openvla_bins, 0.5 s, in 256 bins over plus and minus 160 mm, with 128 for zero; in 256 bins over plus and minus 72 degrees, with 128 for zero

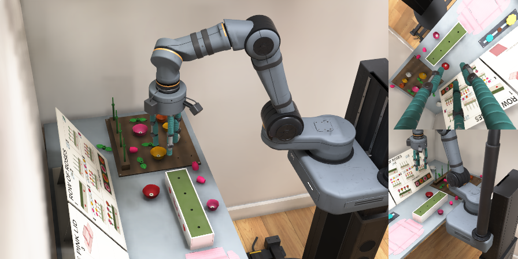R -79 39 1559, -4 77 64, 26 63 -73, 50. Base. Camera 1332, 5 -77 -63

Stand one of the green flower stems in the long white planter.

128 128 128 128 128 128 100 128 11 128
